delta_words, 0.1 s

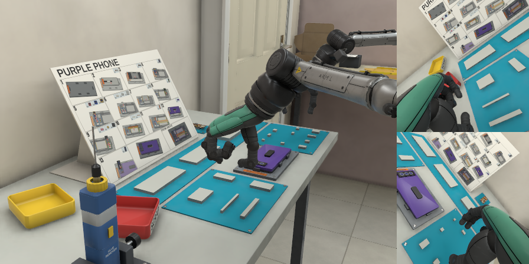R 293 304 1141, 0 100 0, -99 0 11, 59, tips 15 10 125, 24 84 125, 6 84 125, -10 40 66, -22 39 59. L 62 303 704, 0 100 0, 91 0 -41, 17, tips 17 -24 107, 17 -69 108, 7 -43 74, -10 -41 66, -21 -39 60. Base. Camera 1263, 0 31 95, 100 -1 0

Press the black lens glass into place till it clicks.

R right 28 up 3 away 40 ccw 5 open 1t500500500i500500500r500500500l500500500 L right 0 tipaway 0 open 1t500500500i500500500m500500500r500500499l501500500
